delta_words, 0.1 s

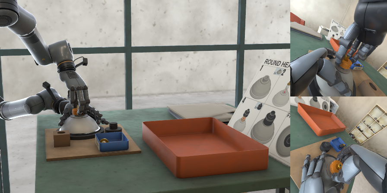R -230 290 1356, 0 100 0, 53 0 -85, 39, tips 17 17 123, 26 72 125, 6 71 125, -14 43 57. L -231 337 1357, 22 41 -89, -98 9 -20, 96, tips 21 16 121, 31 -120 117, 6 -109 123, -22 -144 97. Base. Camera 388, 0 18 98, 100 1 0

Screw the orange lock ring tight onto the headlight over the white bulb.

R left 1 down 2 away 2 cw 2 close 15t503520496i499490498m500489497r500500500 L right 1 down 7 away 1 tipleft 1t497490503i500500500m500513502r500500500 B500500500
